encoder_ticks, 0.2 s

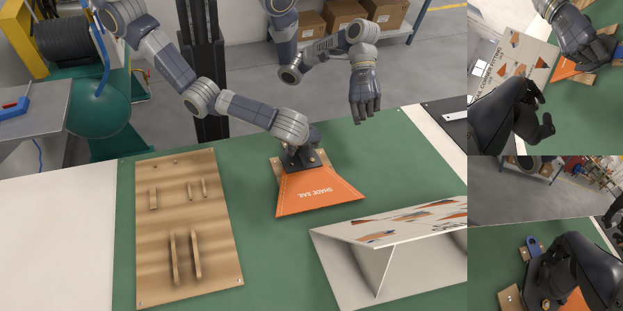R joints -44 54 10 48 29 -100 -85, 396 204 12, -1 0 -100, -63 78 0, 3, tips 18 34 107, 19 59 108, 6 43 74, -10 40 66, -21 39 59. L joints 92 21 -48 120 55 -90 -55, 401 376 95, 34 17 -93, -83 52 -21, 9, tips 18 -30 106, 18 -64 108, 6 -43 74, -10 -40 66, -21 -39 60. Torso joints 626. Base. Camera 909 -79 699, -61 11 -78, 22 98 -3
1545,2660,2166,2591,2381,907,1080,3,18,34,107,19,59,108,6,43,74,-10,40,66,-21,39,59,3100,2292,1506,3414,2677,1020,1422,9,18,-30,106,18,-64,108,6,-43,74,-10,-40,66,-21,-39,60,626,0,0,2048

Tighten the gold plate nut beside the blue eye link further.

1545,2660,2165,2590,2381,906,1079,0,19,43,101,20,48,102,6,43,72,-10,40,64,-21,39,58,3100,2292,1506,3415,2677,1021,1422,9,18,-30,106,18,-64,108,6,-43,73,-10,-40,66,-21,-39,59,626,0,0,2048
